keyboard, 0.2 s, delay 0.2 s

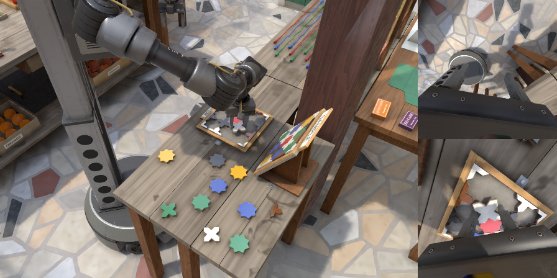R 116 1029 984, 0 100 0, -98 0 -18, 46. L -168 896 1511, 0 100 -1, 99 0 -11, 80. Base. Camera 1879, 0 75 66, 100 0 0

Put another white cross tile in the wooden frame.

R> x10
